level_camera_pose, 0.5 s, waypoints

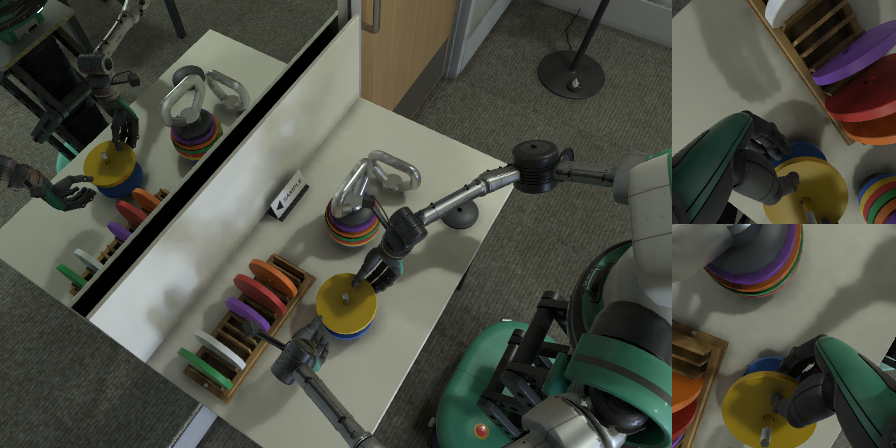R 9 1133 483, -66 58 -47, 37 80 47, 18, tips 15 32 123, 22 66 125, 5 64 124, -13 63 121, -28 66 109. L -85 1125 376, 39 48 79, 36 -87 35, 23, tips 15 -28 124, 21 -66 125, 4 -67 125, -12 -68 121, -28 -69 110. Base. Camera 1240, -3 87 49, 100 4 0
R502783371434558453537580547018t500500500i500500500m500500500r500500500l500500500 L479781344539548579536413535023t500500500i500500500m500500500r500500500l500500500 B500500500

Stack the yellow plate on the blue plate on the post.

R504794372434558452537580547015i500498500m499496499r500496499 L468769345506576565555443561023i500500501m500501501r500501500
